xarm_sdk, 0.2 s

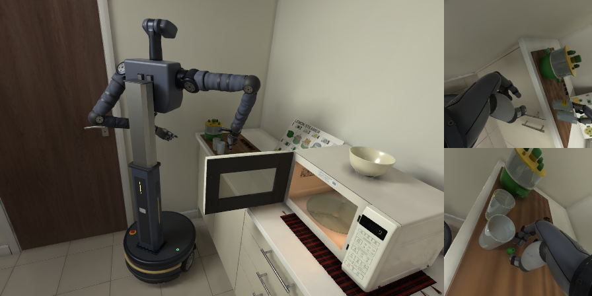R 259 -409 46, 0 0 -100, 90 43 0, 24, tips 15 27 124, 24 67 125, 6 66 125, -10 40 66, -21 39 60. L 240 8 61, -1 -98 -18, -84 -9 53, 10, tips 15 -30 124, 15 -64 125, 6 -44 74, -10 -40 66, -22 -39 59. Base. Camera -1109 -837 701, 86 30 -41, 36 -93 6
right.set_servo_cartesian([259.4, -408.9, 46.2, -179.8, 0.1, 115.6])
right.set_gripper_position(213)
right.move_thumb(15.2, 27.4, 124.1)
right.move_index(23.8, 66.6, 125.3)
right.move_middle(6.2, 66.5, 125.4)
right.move_ring(-10.0, 40.2, 65.8)
right.move_little(-21.0, 38.6, 59.8)
left.set_servo_cartesian([240.0, 8.4, 61.4, 109.1, -55.8, -16.8])
left.set_gripper_position(85)
left.move_thumb(15.0, -29.5, 124.3)
left.move_index(15.3, -64.2, 125.4)
left.move_middle(5.8, -43.9, 74.0)
left.move_ring(-9.9, -40.0, 66.0)
left.move_little(-21.7, -39.2, 59.3)
base.move(0.0, 0.0, 0.0)

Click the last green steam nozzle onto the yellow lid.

right.set_servo_cartesian([259.4, -409.1, 36.1, -179.7, 0.2, 115.6])
right.set_gripper_position(216)
right.move_thumb(15.3, 27.5, 124.1)
right.move_index(24.3, 66.7, 125.4)
right.move_middle(6.2, 66.4, 125.4)
right.move_ring(-10.0, 40.2, 65.4)
right.move_little(-20.6, 38.6, 59.7)
left.set_servo_cartesian([240.0, 8.3, 61.4, 109.1, -55.7, -16.7])
left.move_thumb(14.8, -28.8, 125.0)
left.move_index(15.1, -64.2, 124.6)
left.move_middle(5.7, -43.8, 74.0)
left.move_ring(-10.0, -40.0, 65.3)
left.move_little(-21.3, -38.4, 59.3)
base.move(0.1, 0.0, 0.0)
